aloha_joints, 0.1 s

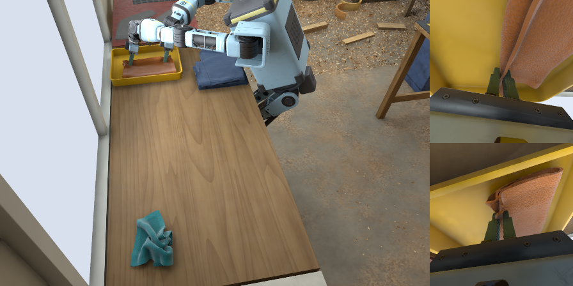R joints 116 3 -99 75 -97 62 50, 561 94 37, 18 27 -94, -43 89 17, 8. L joints 114 -4 -106 19 -98 74 -129, 741 173 37, 24 28 -93, -43 89 15, 9. Torso joints 381. Base. Camera -158 1615 1198, 18 -64 -75, -96 -27 0
[1.989, -0.066, -1.851, 0.325, -1.709, 1.292, -2.247, 0.08, 2.016, 0.057, -1.732, 1.312, -1.692, 1.076, 0.871, 0.08, 0.381, 0.000, 0.000, 0.000]

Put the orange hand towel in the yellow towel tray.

[1.996, -0.044, -1.849, 0.366, -1.709, 1.290, -2.228, 0.06, 2.019, 0.054, -1.735, 1.310, -1.693, 1.081, 0.872, 0.04, 0.381, 0.000, 0.000, 0.000]
